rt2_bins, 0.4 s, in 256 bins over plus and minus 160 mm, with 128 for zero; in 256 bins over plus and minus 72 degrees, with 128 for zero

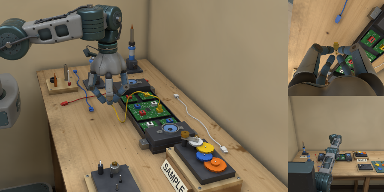R 460 -184 865, 1 -2 -100, 97 -23 2, 18, tips 0 -21 157, 21 0 157, 0 16 156, -17 0 155. Base. Camera 236 -1133 1359, 30 84 -45, 94 -33 3

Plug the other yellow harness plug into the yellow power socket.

0 143 171 127 123 125 63 230 128 128 128 128 128 128 128 128 128 128 128 128 128 128 128
